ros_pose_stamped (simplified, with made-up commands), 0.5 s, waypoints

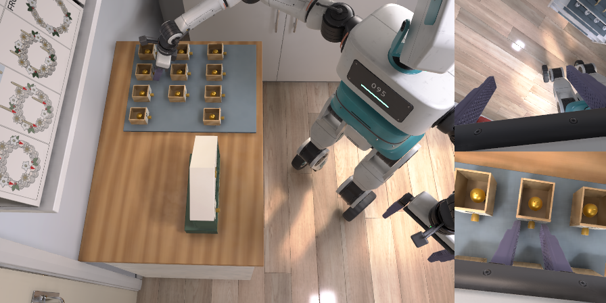R 484 -692 875, 28 -26 -93, -68 -73 0, 36. L 377 315 1184, 0 0 -100, 0 -100 0, 128. Base. Camera 801 175 2126, -23 -31 -92, -76 65 -3
right_pose: {position: {x: 0.4845, y: -0.6915, z: 0.8751}, orientation: {x: 0.913, y: -0.359, z: 0.179, w: 0.070}}
right_gripper: {position: 0.0356}
left_pose: {position: {x: 0.3765, y: 0.3148, z: 1.1837}, orientation: {x: 1.000, y: 0.001, z: 0.000, w: 0.000}}
left_gripper: {position: 0.1280}
base: {forward: 0.0000, left: 0.0000, turn_left: 0.000}

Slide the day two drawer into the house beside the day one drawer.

right_pose: {position: {x: 0.4840, y: -0.6915, z: 0.8753}, orientation: {x: 0.913, y: -0.359, z: 0.179, w: 0.071}}
right_gripper: {position: 0.0000}
left_pose: {position: {x: 0.3765, y: 0.3147, z: 1.1836}, orientation: {x: 1.000, y: 0.001, z: 0.000, w: 0.000}}
